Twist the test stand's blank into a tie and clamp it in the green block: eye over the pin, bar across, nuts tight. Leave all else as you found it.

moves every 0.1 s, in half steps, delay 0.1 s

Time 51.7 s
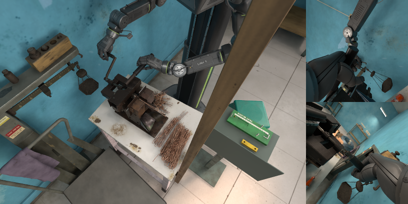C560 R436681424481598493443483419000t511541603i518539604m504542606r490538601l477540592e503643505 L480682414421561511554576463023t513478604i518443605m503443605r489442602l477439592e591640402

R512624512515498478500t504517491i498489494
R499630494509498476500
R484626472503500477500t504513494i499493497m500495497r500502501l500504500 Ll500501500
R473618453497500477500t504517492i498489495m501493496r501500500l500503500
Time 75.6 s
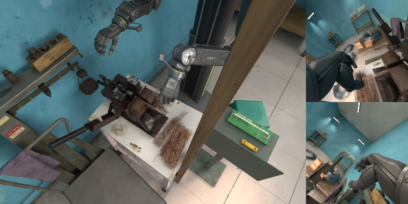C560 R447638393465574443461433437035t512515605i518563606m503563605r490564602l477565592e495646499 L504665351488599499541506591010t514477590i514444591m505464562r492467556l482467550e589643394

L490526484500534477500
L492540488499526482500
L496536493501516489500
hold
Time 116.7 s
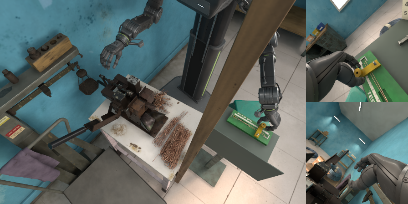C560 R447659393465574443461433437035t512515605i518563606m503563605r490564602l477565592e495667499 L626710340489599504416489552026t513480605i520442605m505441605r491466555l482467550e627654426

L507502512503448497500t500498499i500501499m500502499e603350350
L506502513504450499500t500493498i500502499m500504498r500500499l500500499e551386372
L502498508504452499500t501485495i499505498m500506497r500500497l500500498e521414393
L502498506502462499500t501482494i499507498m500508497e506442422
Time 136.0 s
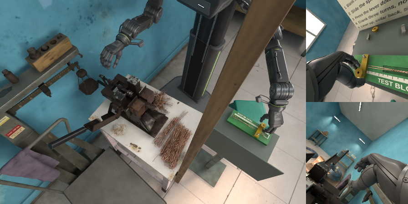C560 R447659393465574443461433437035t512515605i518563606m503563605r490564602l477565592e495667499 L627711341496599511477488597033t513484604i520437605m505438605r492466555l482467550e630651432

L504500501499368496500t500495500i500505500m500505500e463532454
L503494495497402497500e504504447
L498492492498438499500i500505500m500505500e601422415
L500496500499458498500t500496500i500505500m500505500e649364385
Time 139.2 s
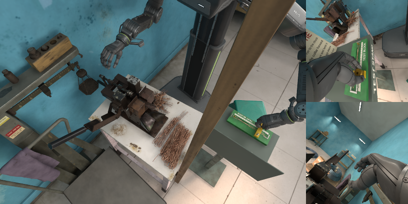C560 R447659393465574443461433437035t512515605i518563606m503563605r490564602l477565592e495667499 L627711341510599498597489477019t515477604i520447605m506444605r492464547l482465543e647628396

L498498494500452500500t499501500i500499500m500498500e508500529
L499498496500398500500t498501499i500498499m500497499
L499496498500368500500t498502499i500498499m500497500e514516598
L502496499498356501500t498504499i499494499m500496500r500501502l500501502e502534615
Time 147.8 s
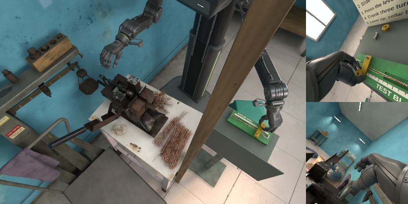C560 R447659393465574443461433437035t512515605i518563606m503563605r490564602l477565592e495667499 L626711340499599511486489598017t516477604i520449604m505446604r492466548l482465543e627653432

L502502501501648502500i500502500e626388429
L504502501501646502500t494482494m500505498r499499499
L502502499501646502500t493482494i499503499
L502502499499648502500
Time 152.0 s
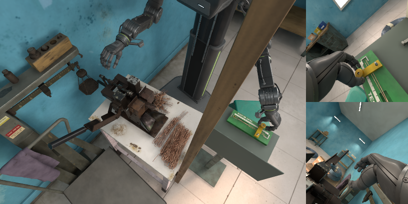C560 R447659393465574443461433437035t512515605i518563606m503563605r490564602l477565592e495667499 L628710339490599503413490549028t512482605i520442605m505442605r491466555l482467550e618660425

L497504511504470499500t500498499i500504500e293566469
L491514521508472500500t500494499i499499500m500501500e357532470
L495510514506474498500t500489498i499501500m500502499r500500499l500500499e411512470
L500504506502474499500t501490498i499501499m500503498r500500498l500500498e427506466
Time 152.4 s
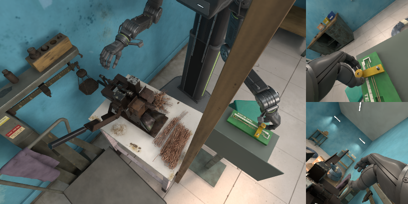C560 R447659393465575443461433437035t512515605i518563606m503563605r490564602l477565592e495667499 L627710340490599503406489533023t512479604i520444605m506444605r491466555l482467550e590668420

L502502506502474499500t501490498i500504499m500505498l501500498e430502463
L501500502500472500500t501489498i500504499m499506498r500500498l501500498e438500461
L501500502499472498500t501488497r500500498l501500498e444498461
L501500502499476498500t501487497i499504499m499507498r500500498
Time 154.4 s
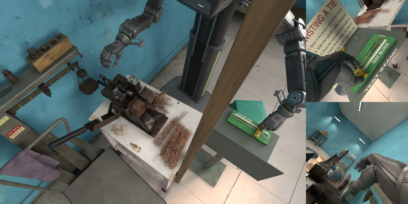C560 R447659393465574443461433437035t512515605i518563606m503563605r490564602l477565592e495667499 L627711341511599505590488542019t514478604i520446605m505446605r492464547l482465543e644637414

L498500501501648502500e510446375
L498500501501624502500t499493498i500502499m500503499e510438383
L500498500501580502500t500499500i501500500m500499500
L500500500501540502500t499501500i500499500
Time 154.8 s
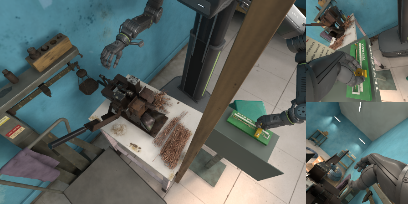C560 R447659393465574443461433437035t512515605i518563606m503563605r490564602l477565592e495667499 L627711341510599496595489472020t515478604i521445605m505446605r492464547l482465543e646629396

Lt499502500i500499500m500498500
Lt499502500i499498500m500498500
Lt499502500i500498500m500497500
Lt499504500i500494500m500494500r500501503l500501503
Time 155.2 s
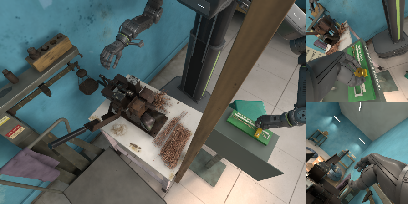C560 R447659393465574443461433437035t512515605i518563606m503563605r490564602l477565592e495667499 L627711340509599496593490466025t514481605i520443605m505443605r492464547l482465543e646628395

Lt499503500i500495500
Lt499502500r500502506l501501505
L496492499500494500500t499502500i500497501m500497500
L487478489501476502500r500500503l500500502
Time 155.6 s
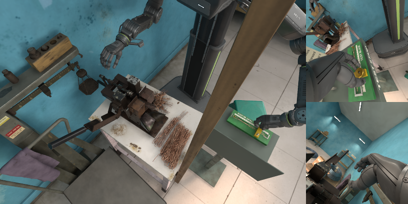C560 R447659393465574443461433437035t512515605i518563606m503563605r490564602l477565592e495667499 L627711340509599496594490466033t513484605i520438605m505438605r492466553l482466548e646628395

L474466474499452504500r500500502l500500501
L459472457498422507500l500500501
L448484444499400511500r500500502l500501502e499516527
L439494436497386513500l500500501
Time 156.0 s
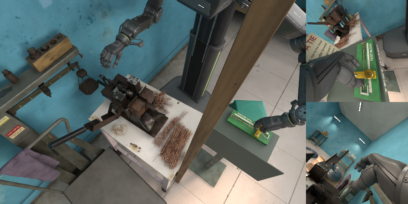C560 R447659393465574443461433437035t512515605i518563606m503563605r490564602l477565592e495667499 L621707334508600499600493503036t513485605i520436606m505436605r492466555l482467549e646629398

L436496432497380513500l500500501
L436498432496378509500
L437498434496380507500e494510502
L435498435495382505500e474540505
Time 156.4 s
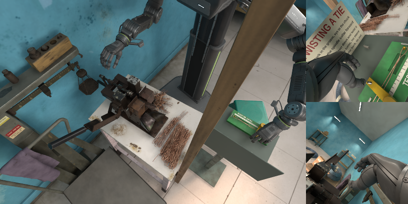C560 R447659393465574443461433437035t512515605i518563606m503563605r490564602l477565592e495667499 L611707323503600502575496566036t513485605i520436606m505436605r492466555l482467550e646631400

L432496433493384506500e438590515
L432494431495382503500e395628518
L436498430494384502500
L444510438496394499500
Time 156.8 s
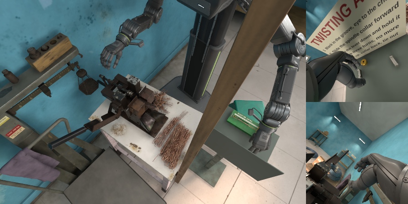C560 R447659393465574443461433437035t512515605i518563606m503563605r490564602l477565592e495667499 L600707311499600501519499598036t513485605i520436606m505436605r492466556l482467550e633648402

L454524452498414499500
L469522471499446498500
hold
hold
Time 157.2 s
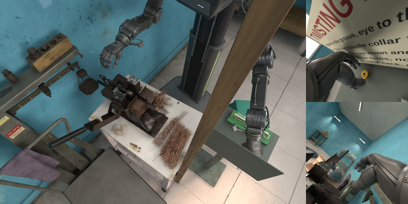C560 R447659393465575443461433437035t512515605i518563606m503563605r490564602l477565592e495667499 L594710305499600500481499598036t513485605i520436606m505436605r492466556l482467550e615658399

hold
hold
hold
hold
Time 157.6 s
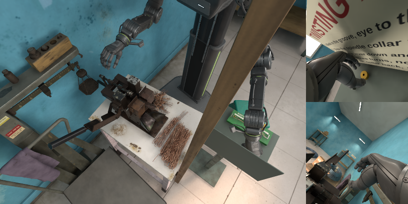C560 R447659393465574443461433437035t512515605i518563606m503563605r490564602l477565592e495667499 L594710305500600500481500598036t513485605i520436606m505436605r492466556l482467550e615659399

L499516504
L499532504498500499500
L499540504
L499536504
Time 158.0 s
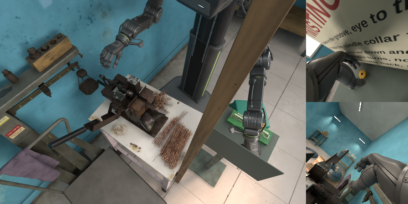C560 R447659393465574443461433437035t512515605i518563606m503563605r490564602l477565592e495667499 L594715305500600500481500598036t513485605i520436606m505436605r492466556l482467550e613659399

L499522502
hold
L501502502
hold
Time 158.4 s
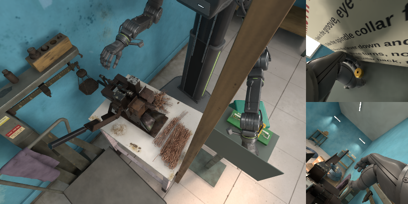C560 R447659393465574443461433437035t512515605i518563606m503563605r490564602l477565592e495667499 L594718305500600499481501598036t513485605i520436606m505436605r492466556l482467550e612660399

Lt500497500i499504500m500503500
Lt500495500i499507500m500505500
Lt500495500i500507500m500505500
Lt500495500i500506500m500505500
Lt500495500m500505500
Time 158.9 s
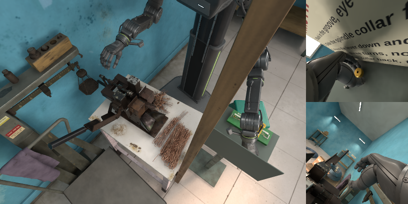C560 R447659393465574443461433437035t512515605i518563606m503563605r490564602l477565592e495667499 L594718305500600499481501598026t513480605i520443606m505441605r492466556l482467550e612660399

Lt500498499i500503499m500501499
Lt500494499i500505499m500502499r500500499l501500499
Lt500492498i499505499m500503499r500500497l501500498
Lt500493498i499504499
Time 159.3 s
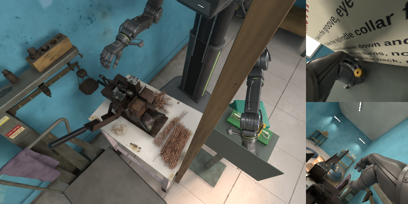C560 R447659393465574443461433437035t512515605i518563606m503563605r490564602l477565592e495667499 L594718305500600499481501598021t513478604i520446606m505444605r492466555l482467550e612660399

Lt501493498i499504499m500503499l500500498
Lr500500498l500500498
Lr500500498
Li500505499m500503499r500500498l500500498
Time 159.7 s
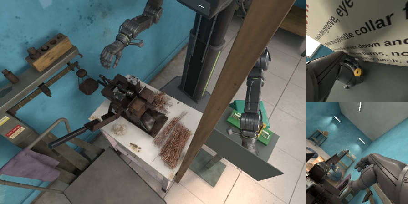C560 R447659393465574443461433437035t512515605i518563606m503563605r490564602l477565592e495667499 L594718305500600499481501598020t513478604i520446606m505444605r492466552l482467547e612660399

hold
Lr500500498l500500498
hold
hold
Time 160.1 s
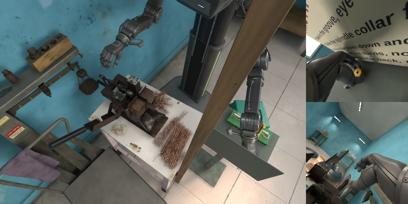C560 R447659393465574443461433437035t512515605i518563606m503563605r490564602l477565592e495667499 L594718305500600499481501598020t513478604i521446606m505444605r492466549l482467544e612660399

L501496502i499504499r499499499l500499499
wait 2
L501478502500506500500
L501456502500512500500
L508436508500524500500
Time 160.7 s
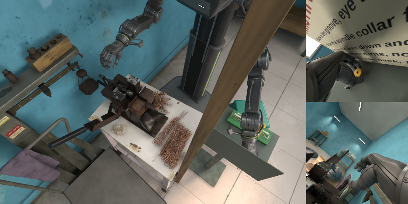C560 R447659393465574443461433437035t512515605i518563606m503563605r490564602l477565592e495667499 L594715305500600499483501599020t513478604i520446606m505444605r491465549l482466544e614659399

L518432520500532500500
L536448540500538500500
L553470558500540500500t501492498i499505498m500504498r500499499
L565488572500542500500t502491498l500499499
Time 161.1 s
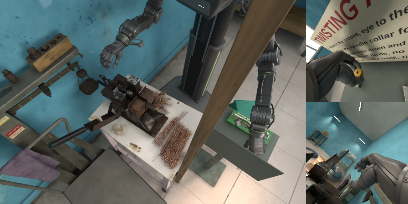C560 R447659393465574443461433437035t512515605i518563606m503563605r490564602l477565592e495667499 L597707308501600499500501600020t513478604i520446606m505444605r491465549l482466544e623655401

L570494576500540500500t502490498m500505498
L572496576500540500500t501489498r500499499
L570498576502538499500i499506499
L567502571502536499500
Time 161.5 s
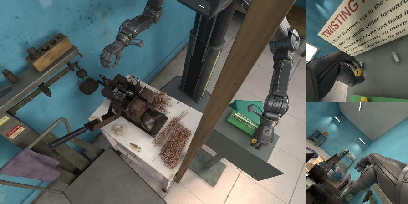C560 R447659393465574443461433437035t512515605i518563606m503563605r490564602l477565592e495667499 L610706322501600499526501597019t514477604i520446605m505445604r491464547l482465543e641641412

L559506565500532500500
L542504542500522500500t500493498i499504498m500503499e537446513
L523502523t500495499i499503499m500502500
Lt500496499r500501501l501501501
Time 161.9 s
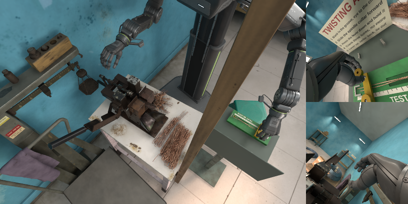C560 R447659393465574443461433437035t512515605i518563606m503563605r490564602l477565592e495667499 L618707330501600499540501592020t513478605i520447605m505444605r491464547l482465543e649631415

Lr500501502l501501502
hold
Li500503499
Lm500502499r500500501
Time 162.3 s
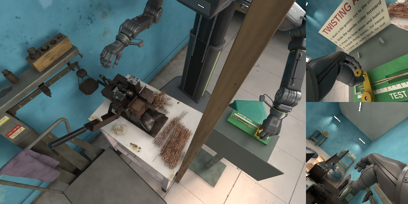C560 R447659393465574443461433437035t512515605i518563606m503563605r490564602l477565592e495667499 L619707330501600500540500592020t513478605i520446605m505444605r491465549l482466545e649631415

Ll500500501
hold
hold
Lt501494498
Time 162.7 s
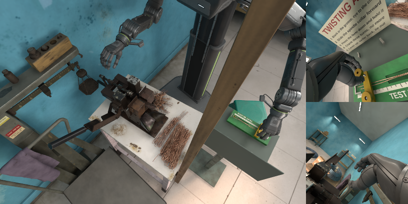C560 R447659393465574443461433437035t512515605i518563606m503563605r490564602l477565592e495667499 L619707330501600500540500592020t513478605i520447605m505444605r492465550l482466545e649631415

hold
L497500503t501494499i499503499
Lt501493499i499504499m500504499r500500499l500500499
Lt501492499r500500498
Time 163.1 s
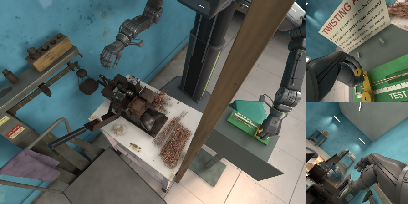C560 R447659393465574443461433437035t512515605i518563606m503563605r490564602l477565592e495667499 L618707330501600500540500592020t513478604i520446605m505444605r492465550l482466545e648631415

Ll500500498
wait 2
Lt500495499m500503499l501500500
L499500502i499503499r500500501l501500501
L499500502498500499500m500502499
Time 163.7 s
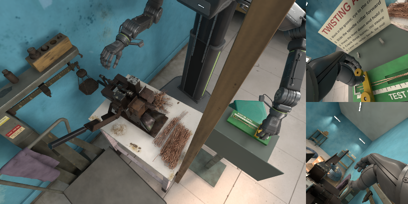C560 R447659393465574443461433437035t512515605i518563606m503563605r490564602l477565592e495667499 L618707330501600500540500592020t513478605i520446605m505445605r492465548l482466544e648631415

Lt500495499l500500501
L501500502r500500501l500500501
hold
Lm500503499
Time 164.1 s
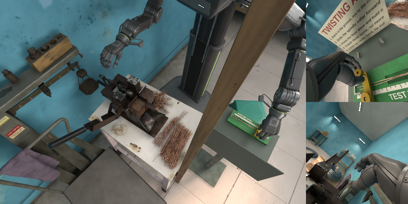C560 R447659393465574443461433437035t512515605i518563606m503563605r490564602l477565592e495667499 L618707330501600499540501592020t513478605i520446605m505444605r492465550l482466545e648632416

L499498502t500494498
hold
hold
Lt500492499m500504499r500500499
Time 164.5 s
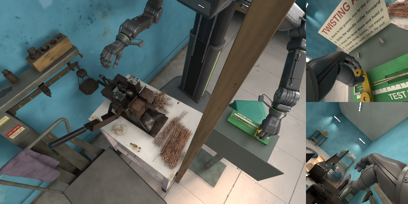C560 R447659393465574443461433437035t512515605i518563606m503563605r490564602l477565592e495667499 L618707330501600499540501592020t513478604i520446605m505445605r492465550l482466545e648632416

L499498502i500504499l500500499
L499500502t500492498r500500498
L499504502
L499508502t500494498
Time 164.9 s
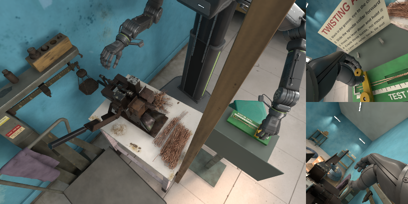C560 R447659393465574443461433437035t512515605i518563606m503563605r490564602l477565592e495667499 L618708330501600499540501592020t513477604i520446605m505444605r492465548l482466544e648632416

L499510502t500494499i499503500m500503499
L499510502r500500501
L499508502i499503499m500504498
L499506502t501494499
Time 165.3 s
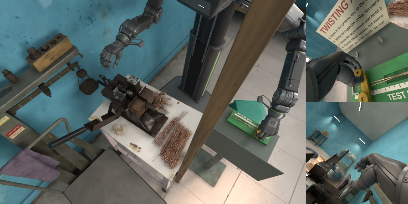C560 R447659393465574443461433437035t512515605i518563606m503563605r490564602l477565592e495667499 L618710330501600499540501592020t513478605i520447606m505445605r492465549l482466544e647633415

Lt501495499i500502499m500503499
Ll500500501
Lt501494499
hold
Li499502500
L499498502500506500500t501492498i499503499m500505498
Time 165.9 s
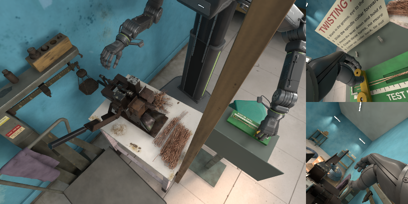C560 R447659393465574443461433437035t512515605i518563606m503563605r490564602l477565592e495667499 L618710330501600499540501592020t513478605i520447605m505444605r492465549l482466545e647633415

L499500504500534500500t502489497i499505499m500506498r500500499l501500499e519462464
L503500503502564499500r500499499e516462452
L503500503502590499500t502488497i499506499m500508497r500499498l500499498e498492455
L502498501500608500500t501488497i499507498
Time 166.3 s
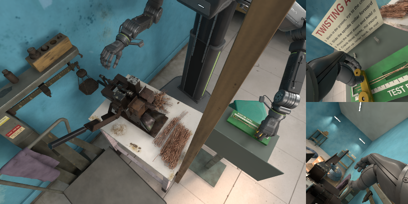C560 R447659393465574443461433437035t512515605i518563606m503563605r490564602l477565592e495667499 L618711331502600499559499581018t514476604i520447606m505444605r492464548l482466544e649629409

L501498502499622502500
L501498502497628505500t499489497
L501498502499630504500i499506498e466502395
L499498502499632502500e465480379
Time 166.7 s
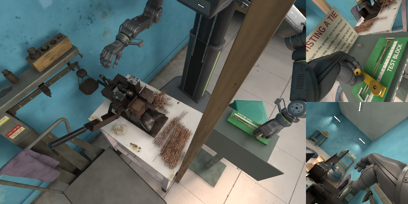C560 R447659393465574443461433437035t512515605i518563606m503563605r490564602l477565592e495667499 L618711331500600498597500526018t515477604i520448605m505445604r492464547l481465543e644632398

L498496501501612496500t499493499i500503500m500503499e471460386
L495496497499572482500t500499500i500499500m500499500
L495496497500514475500t500499499i500498500m500498500
L493496498501446479500t499500499i500498499m500497500e527474522
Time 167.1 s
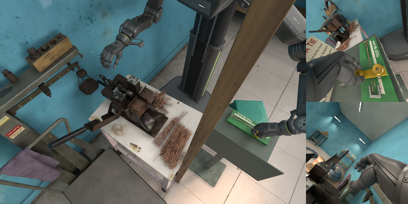C560 R447659393465574443461433437035t512515605i518563606m503563605r490564602l477565592e495667499 L618710330503600498595496470020t516479605i520447606m505445604r492464547l481465543e642626384

L498496499501396489500t498501499i500498500m500497500
L500496500501366498500t498501500i500497500m500496500
L502494499500362500500t498503500i500492500m500495500r500501502l500500501e537496583
L502496501498368501500t498504500m500496501r500501503l501502504
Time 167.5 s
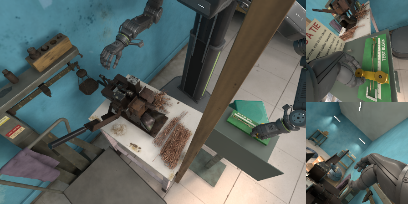C560 R447659393465574443461433437035t512515605i518563606m503563605r490564602l477565592e495667499 L618710330511599504596489524027t514481604i520444605m505441604r492464547l481465543e648624394

L502496501498378501500t499502500r500503504l500501503e526474543
L501496502498386501500r500501505l500502504e518478530
L498496501499394502500l500500503
L498496499497394503500r500499503
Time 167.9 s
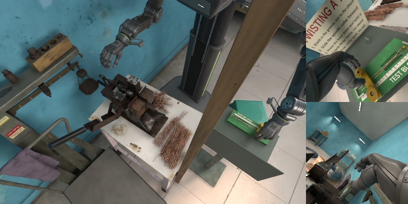C560 R447659393465574443461433437035t512515605i518563606m503563605r490564602l477565592e495667499 L619710330507599510558488581034t513484604i520438605m505438605r492466552l482467547e651621401

L499496498496382501500r500500502l501500502
L504498499498368499500
L504500501499358498500
L503500503499358498500r500500501
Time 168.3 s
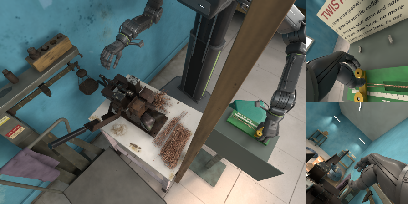C560 R447659393465574443461433437035t512515605i518563606m503563605r490564602l477565592e495667499 L618710330498599511495489599034t513484604i520438605m505438605r492466555l482467550e640642416

L501502504499388498500
L499502504501422498500
L499500504501450498500
L501500504501460498500
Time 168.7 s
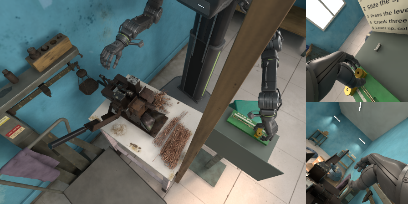C560 R447659393465575443461433437035t512515605i518563606m503563605r490564602l477565592e495667499 L618710330493599508439489578034t513484604i520437605m505438605r492466556l482467550e626655418

L501500504500464500500
L501498504500466500500
L498496499498466501500e493504481
L496494493498468501500e582434436
